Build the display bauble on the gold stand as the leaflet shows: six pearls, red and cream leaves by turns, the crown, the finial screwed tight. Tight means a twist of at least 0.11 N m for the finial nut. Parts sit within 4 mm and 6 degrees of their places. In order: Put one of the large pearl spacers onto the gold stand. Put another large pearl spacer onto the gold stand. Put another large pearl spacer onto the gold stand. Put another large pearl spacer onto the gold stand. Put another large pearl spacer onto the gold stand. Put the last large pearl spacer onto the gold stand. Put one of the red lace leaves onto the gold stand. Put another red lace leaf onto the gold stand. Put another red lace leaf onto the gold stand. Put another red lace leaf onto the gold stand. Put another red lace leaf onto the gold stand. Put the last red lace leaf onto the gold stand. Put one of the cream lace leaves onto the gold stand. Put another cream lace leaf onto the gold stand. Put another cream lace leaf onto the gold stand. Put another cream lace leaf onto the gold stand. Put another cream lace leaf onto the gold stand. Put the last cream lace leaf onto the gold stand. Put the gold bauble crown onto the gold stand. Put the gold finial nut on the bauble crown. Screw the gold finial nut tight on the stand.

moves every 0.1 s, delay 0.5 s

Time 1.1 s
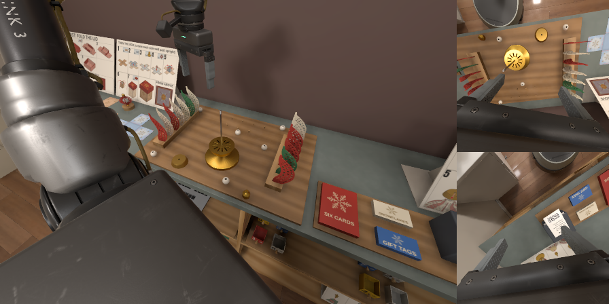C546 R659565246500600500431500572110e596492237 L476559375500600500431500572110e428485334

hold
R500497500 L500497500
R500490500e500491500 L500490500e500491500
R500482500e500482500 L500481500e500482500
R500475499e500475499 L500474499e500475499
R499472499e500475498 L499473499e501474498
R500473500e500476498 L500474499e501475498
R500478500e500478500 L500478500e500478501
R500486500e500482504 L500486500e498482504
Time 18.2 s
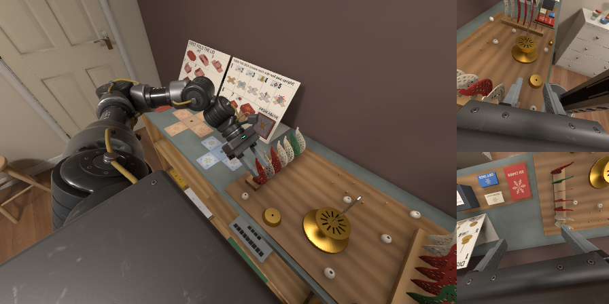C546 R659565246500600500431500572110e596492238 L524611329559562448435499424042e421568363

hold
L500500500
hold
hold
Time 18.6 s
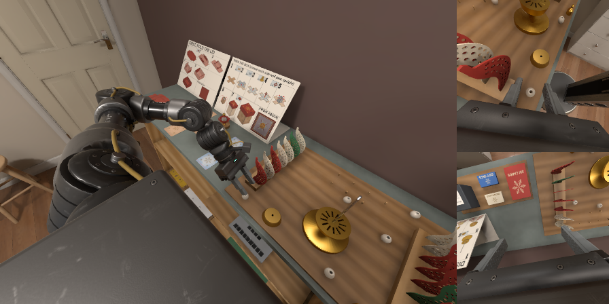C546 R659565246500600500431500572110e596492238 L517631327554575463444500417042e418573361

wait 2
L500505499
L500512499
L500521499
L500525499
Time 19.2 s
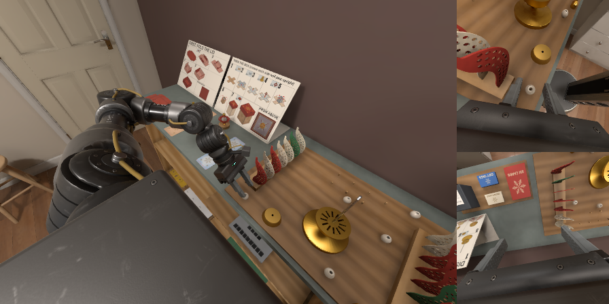C546 R659565246500600500431500572110e596492238 L516633327553577464445499416042e418574361

L500522499
L500515500501500500500
L500507500
L500503499
hold
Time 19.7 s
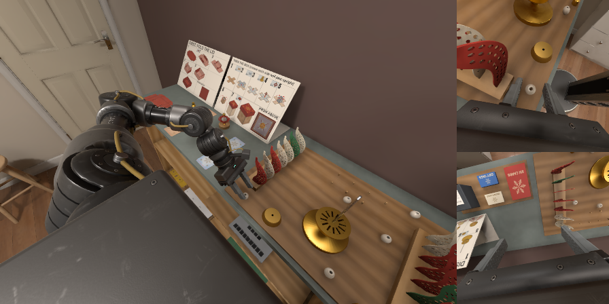C546 R659565246500600500431500572110e596492238 L516638327553577464445499417042e418576360

hold
hold
L500499500500500500460
L500499500500500500460
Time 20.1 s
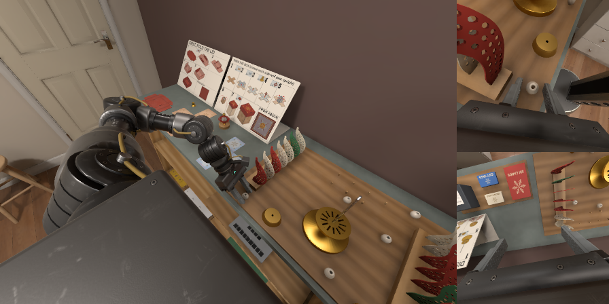C546 R659565246500600500431500572110e596492238 L516644326553577465445500417042e419579359

L500500500500500500460
L500500500500500500463
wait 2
L500495500
L500486500
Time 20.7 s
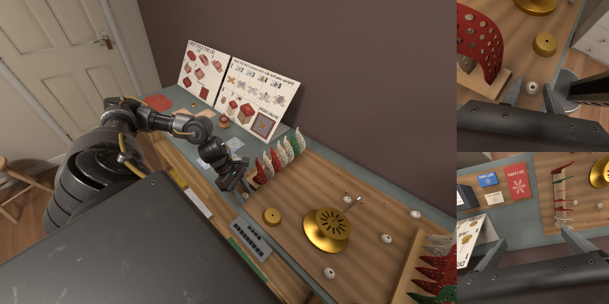C546 R659565246500600500431500572110e596492238 L516644326554577465445500417037e419579360

L502470499
L505455497e504480507
L515447493e517482512
L531448486e539490518
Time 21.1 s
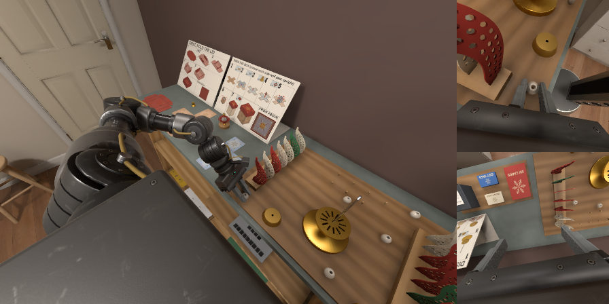C546 R659565246500600500431500572110e596492238 L516644326553577465445500417024e419579360

L545453479e561495522
L552458476e575496520
L555461474500500500500e579491516
L555462473
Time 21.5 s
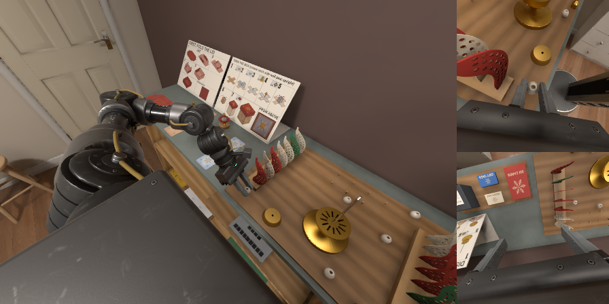C546 R659566246500600500431500572110e596492238 L517631326554577465445500416024e419575361

L554464473
L555463473e576472497
L555464474e569462492
L555463474
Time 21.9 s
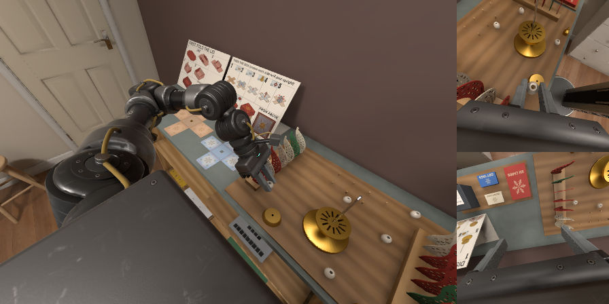C547 R659565246500600500431500572110e596492237 L534613318553577465445500417024e440571368

L550468476
L542474479
L529487486
L516501493
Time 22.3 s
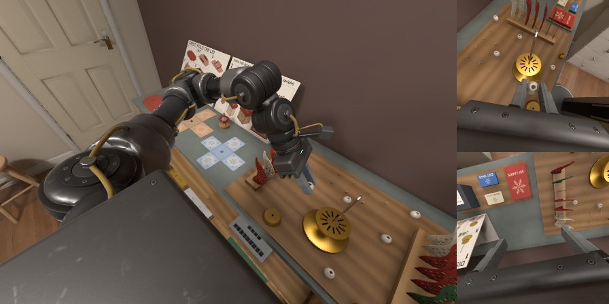C546 R659565246500600500431500572110e596492238 L556599307553577464445500417024e472564370

L506508498
hold
L500502500
hold
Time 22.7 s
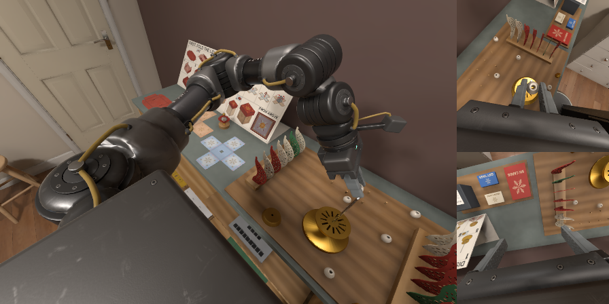C546 R659565247500600500431500572110e596492238 L575587299553577465445500417024e494551365

hold
hold
hold
hold
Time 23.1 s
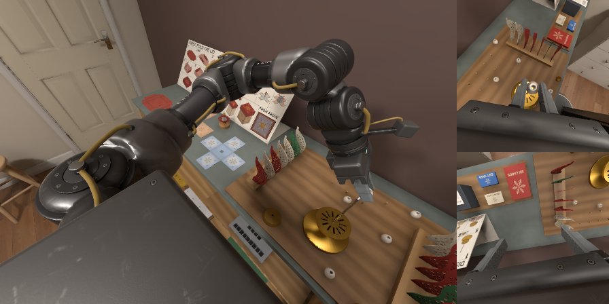C547 R659565246500600500431500572110e596492237 L578588297554577465445500416024e499551362

L499505500
L499511500
L499521500
L500529500
L500540500
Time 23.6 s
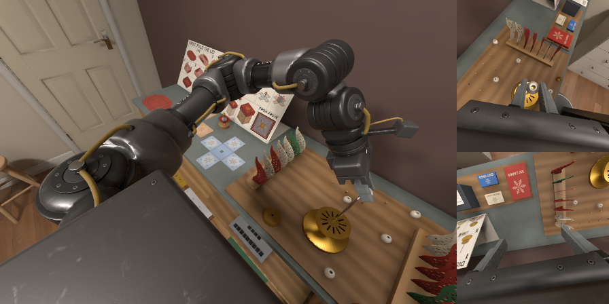C546 R659565246500600500431500572110e596492237 L578588297554577465445500416024e499551362

L500548500
L500552500
L500552500
L500545500
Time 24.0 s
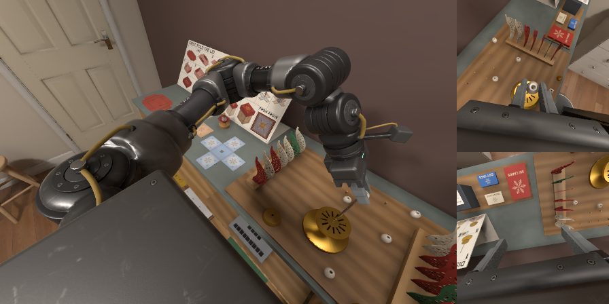C546 R659565246500600500431500572110e596492238 L578593297554577465445500416024e499554363

L500537500
L500525500
L500516500
L500507500
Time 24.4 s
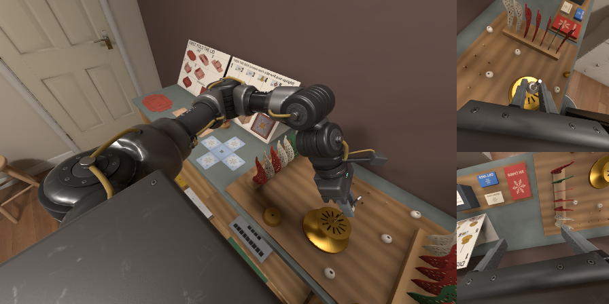C546 R659565246500600500431500572110e596492237 L578610297554577465445500417024e497568362

L500503500
hold
hold
L500502500500500500518
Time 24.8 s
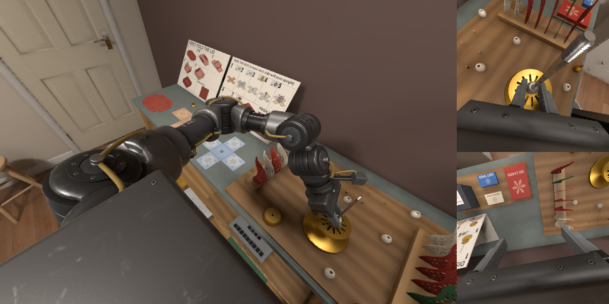C546 R659565246500600500431500572110e596492237 L578626297554577465445500417024e494580361

hold
hold
hold
hold
L499500499
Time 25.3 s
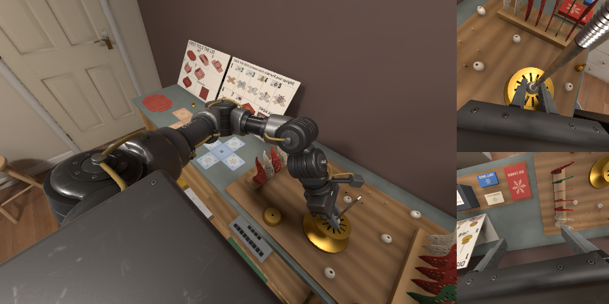C546 R659565246500600500431500572110e596492238 L578627297554576465445500416024e494581361

L497495500
L493487503
L491471507
L490453508
L493438506e501449510
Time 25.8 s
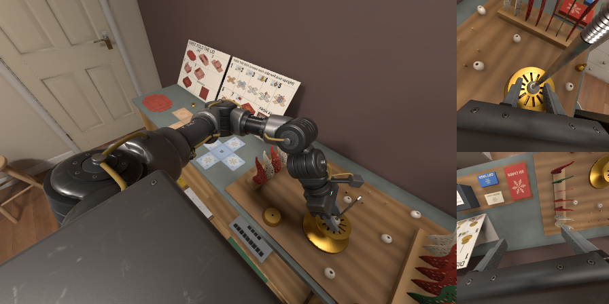C546 R659565246500600500431500572110e596492237 L578627297554576465445500416041e493582360

L497431502
L509431498500502501500
L523436494500504501500
L541451491500506501500
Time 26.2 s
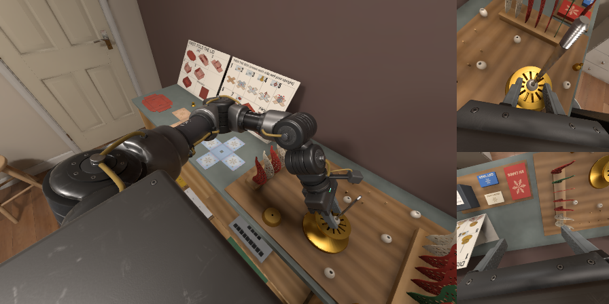C546 R659565246500600500431500572110e596492237 L576623299554576465445500416042e492578362

L556473488500508500500
L563499487500509500500
L561521488500509499500
L552540490500508499500
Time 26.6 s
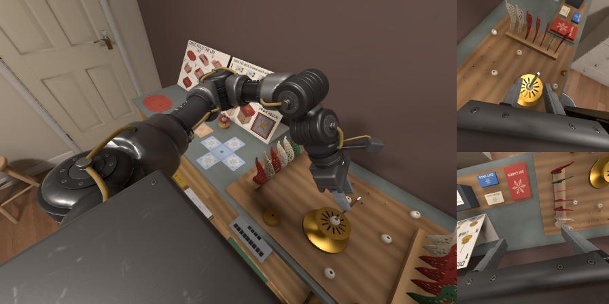C546 R659565246500600500431500572110e596492238 L575598300554576465445501417042e494558365

L541554492500506499500
L532563494500504499500
L526568495500504499500
L522566496500504499500
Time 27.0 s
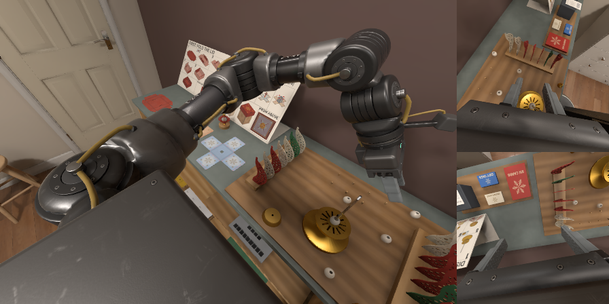C546 R659565247500600500431500572110e596492238 L594585296549577459436500423042e511548356

L521564496501503499500
L517553497501502500500
L511537498501502500500
L506521499
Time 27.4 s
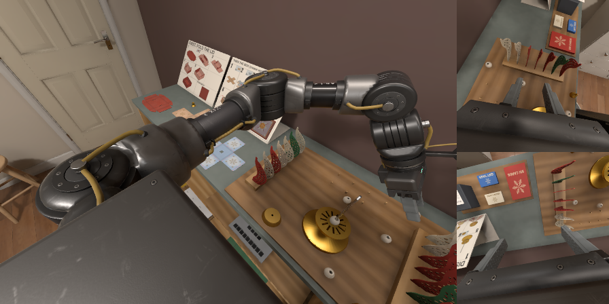C546 R659566246500600500431500572110e596492238 L612604292545577454429499429042e523557346

hold
L500503500
hold
hold
